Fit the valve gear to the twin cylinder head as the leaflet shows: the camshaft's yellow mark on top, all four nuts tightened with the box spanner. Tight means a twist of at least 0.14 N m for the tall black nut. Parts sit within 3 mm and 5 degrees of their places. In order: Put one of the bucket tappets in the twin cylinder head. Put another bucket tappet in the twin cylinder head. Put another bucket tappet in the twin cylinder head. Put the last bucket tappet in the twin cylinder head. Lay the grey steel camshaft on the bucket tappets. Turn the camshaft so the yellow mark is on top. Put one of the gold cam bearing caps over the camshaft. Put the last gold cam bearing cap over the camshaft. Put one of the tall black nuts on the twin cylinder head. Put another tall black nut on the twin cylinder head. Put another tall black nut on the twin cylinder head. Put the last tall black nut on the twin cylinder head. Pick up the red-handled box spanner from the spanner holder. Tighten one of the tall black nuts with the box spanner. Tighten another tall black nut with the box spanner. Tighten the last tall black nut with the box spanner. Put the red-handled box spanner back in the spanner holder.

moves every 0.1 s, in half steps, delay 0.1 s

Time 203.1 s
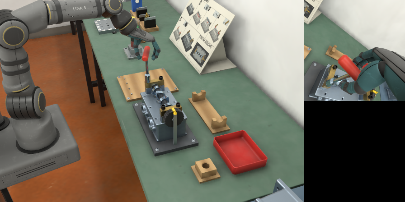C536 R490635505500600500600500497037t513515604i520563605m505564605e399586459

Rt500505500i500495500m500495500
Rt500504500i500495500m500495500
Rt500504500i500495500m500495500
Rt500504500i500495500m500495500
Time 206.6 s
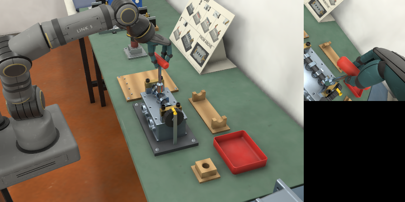C536 R502624467499600498589502545005t512528605i520546606m505545605e407594435

R507538475500490500500
R502520490
hold
hold
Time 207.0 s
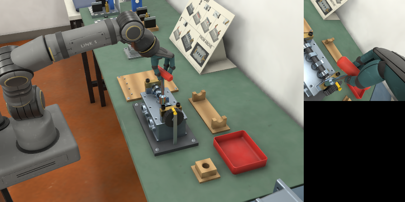C536 R503630463499600498586502551005t512528605i520546606m505545605e408598429

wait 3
R501498502
hold
hold
R503502497500506500500
R504504494500512500500
R504504494
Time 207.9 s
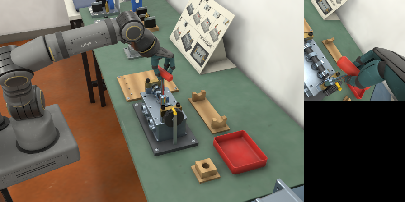C536 R503630463499600498586502550005t512528605i520546606m505545605e408598429

Rm500499500
hold
hold
R501502497500502500500
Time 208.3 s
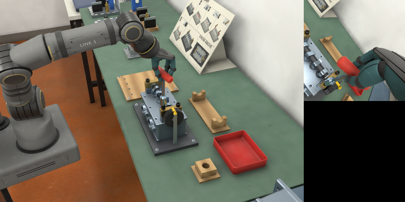C536 R504631462499600498589502546005t512528605i520546606m505545605e408598430

R501506497500504500500
R501508497
R499508498500498500500
R500506500500478500500
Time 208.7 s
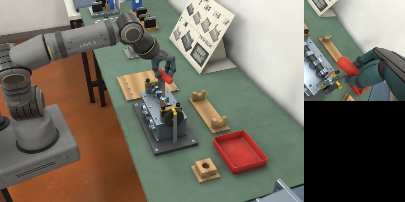C536 R504632462499600498589502545005t512528605i520546606m505545605e407597430

R501504502500462500500
R503502501500484500500
R502502499500522500500
R499502498500554500500
